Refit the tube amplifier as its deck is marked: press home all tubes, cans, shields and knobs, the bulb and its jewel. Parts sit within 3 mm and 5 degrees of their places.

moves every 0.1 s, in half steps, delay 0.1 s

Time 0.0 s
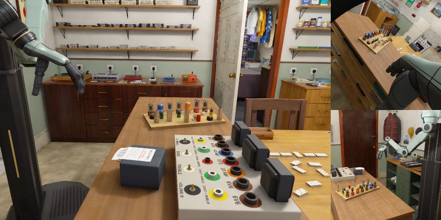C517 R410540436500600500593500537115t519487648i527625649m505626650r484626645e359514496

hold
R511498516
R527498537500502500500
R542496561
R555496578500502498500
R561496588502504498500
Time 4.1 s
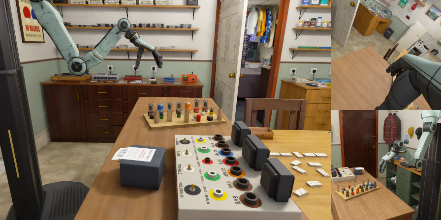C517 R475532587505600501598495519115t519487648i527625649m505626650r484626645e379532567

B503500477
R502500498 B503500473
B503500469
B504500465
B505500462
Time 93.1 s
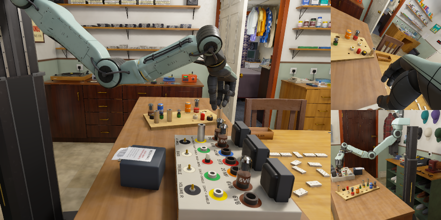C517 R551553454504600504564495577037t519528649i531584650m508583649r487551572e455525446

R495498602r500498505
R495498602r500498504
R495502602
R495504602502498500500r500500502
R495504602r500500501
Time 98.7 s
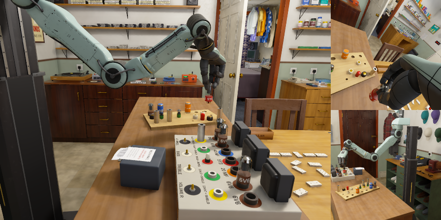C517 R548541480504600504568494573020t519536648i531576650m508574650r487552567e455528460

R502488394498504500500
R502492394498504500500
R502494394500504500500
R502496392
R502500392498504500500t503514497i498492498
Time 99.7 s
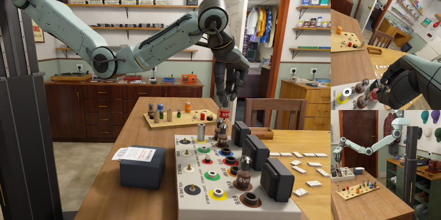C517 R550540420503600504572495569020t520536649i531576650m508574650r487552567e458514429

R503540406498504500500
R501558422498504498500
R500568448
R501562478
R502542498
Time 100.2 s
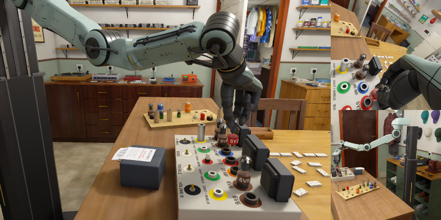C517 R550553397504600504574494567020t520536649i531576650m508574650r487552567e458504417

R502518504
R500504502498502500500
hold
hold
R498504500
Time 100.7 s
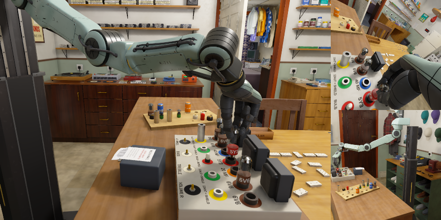C517 R550559396504600503575495566020t520536649i531576650m508574650r487552567e457504417

R496510500
R498514500
R500518500
R502516502
R502512500
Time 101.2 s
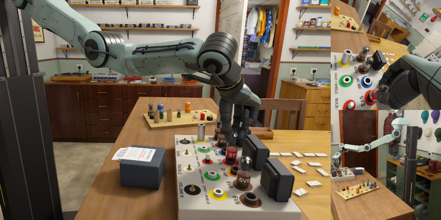C517 R550562396504600503575495566020t520536649i531576650m508574650r487552567e457505418

R502506500
hold
Rt501514496m500495498
hold
R500506502t501518495i499490497m499493498r500500501
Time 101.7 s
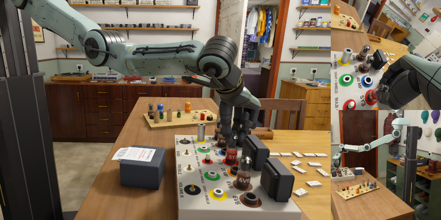C517 R550563396504600503575495566020t520536649i531576650m508574650r487552567e457504417

R500512502t503529490i498484495m499487495
R500518500t504536485i497481493m499484493
R500528500
R500538502t504537485i496480493m499484493
R500538502m499482492r500500499
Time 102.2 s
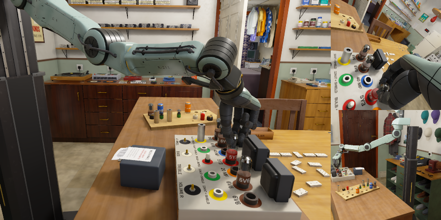C517 R550563396505600503575494566018t520537648i532575650m508573650r487552568e458503417

R500534502
R502524502
R502514502
R502510502
R502508502
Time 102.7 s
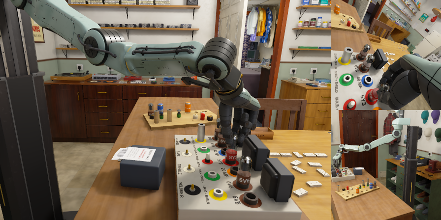C517 R550564396504600503575495566017t519537648i531575650m507572649r487552567e457504417

hold
R502508502
hold
R502508500
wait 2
R502504500t503528490i498485495m500487494
R502502500t501510497i499495498m500496498
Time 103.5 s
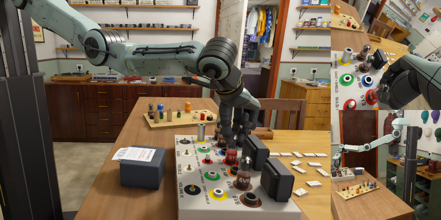C517 R550563396504600503575495567018t519537648i531575650m506572650r487552567e457504417

R502498500t500499500i500501500m500501500
R500492500
R500472500i500501500m500501500
R498452504t500500499m500501500
R491456522500498500500t500498500i500503500m500503500
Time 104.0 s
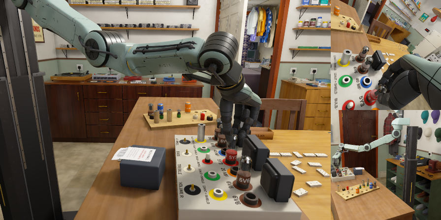C517 R550559396504600503575495566021t519535648i531577650m506573650r487552567e457505418

R483470543t500494500i499506500m501508500r500498505
R480478553t500492501i499509500m501511500r500497508
R476484565502496500500m501509500r500498509
R471492579m501505500r500499507
R465496587500496502500i500501500
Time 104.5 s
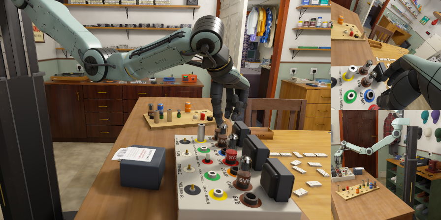C517 R545552409505600503573494568040t519527649i530586650m507585650r487549576e453517424

R463498595500496502500r500500502
R463502599502496502500r500500501
R461504599502496502500r500500501
R461504599502496502500
R461506599502496502500
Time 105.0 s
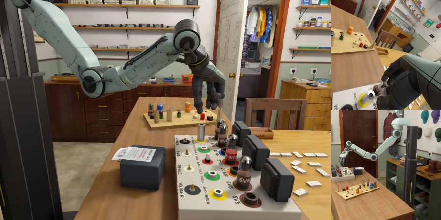C517 R535551436504600503571495570041t519526649i530586650m508586650r487548579e445533439

R463508599
R463508597502496502500
R463508599
R463508599502496500500
R461510597500496500500
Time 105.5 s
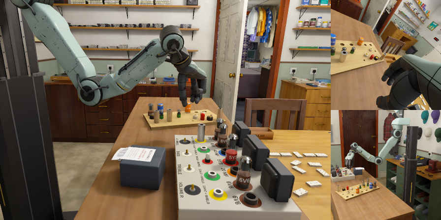C517 R524553463504600504569495572041t519526649i530586650m508586650r487548580e436543452

R461510595
R463512595502496500500
R463512595
R463512595502496502500
R463514595
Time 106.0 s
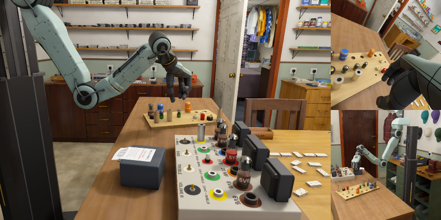C517 R514556490504600503567495574041t519526649i530586650m508586650r487548580e426550465

R463516595500496500500
R461516595
R463516595502496500500
R463518595502496500500
R463524593502496500500
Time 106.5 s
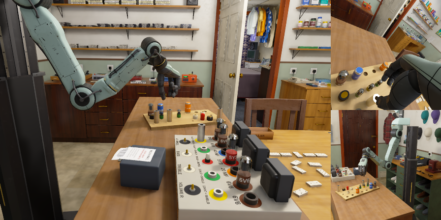C517 R503561517503600503564495576041t519526649i530586650m508586650r487548580e418554474

R465526591502496500500
R469528577
R478530555502498500500
R487524530
R494512512
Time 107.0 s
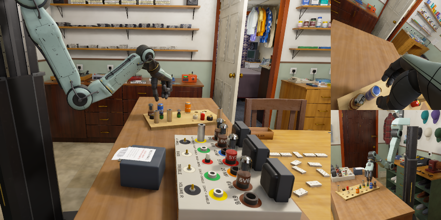C517 R495568537503600504563495578041t519526649i530586650m508586650r487548580e410556480

hold
hold
hold
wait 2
R500498498
R500498496
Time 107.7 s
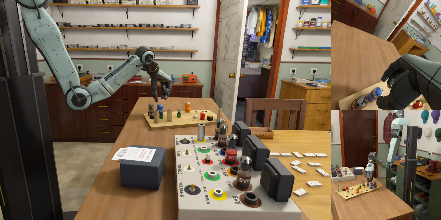C517 R495569538503600504562494578041t519526649i530586650m508586650r487548580e409556480

hold
hold
hold
R502522504t500505500i500496500m500497500
R504544508t500506500i500495500m500495500
R502546506t500506500i500495500m500495500
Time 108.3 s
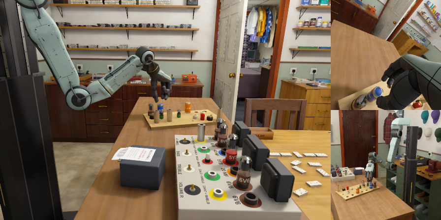C517 R495571538503600505563494578039t519527649i530586650m508585650r487548580e409556479

R500534502t500505500i500495500m500495500
R498520498t500501500i500495500m500495500
R500510498t500499500i500495500m500495500
Ri500499500m500495500
Rt501506498i500499499m500500499
